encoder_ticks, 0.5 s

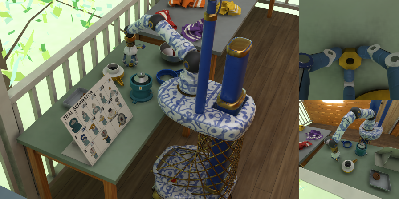R joints 24 70 3 59 -5 51 -131, 615 -232 755, -1 -1 -100, -36 93 -1, 29, tips 0 -21 147, 20 11 147, -21 12 147. Torso joints 543. Base. Camera -616 1555 2242, 40 -66 -64, -85 -52 1
2318,2846,2081,2722,1997,2626,556,29,0,-21,147,20,11,147,-21,12,147,543,0,0,2048

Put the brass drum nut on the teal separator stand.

2322,2746,2100,2826,1978,2623,506,12,0,5,132,-11,-7,124,11,-6,124,543,0,0,2048
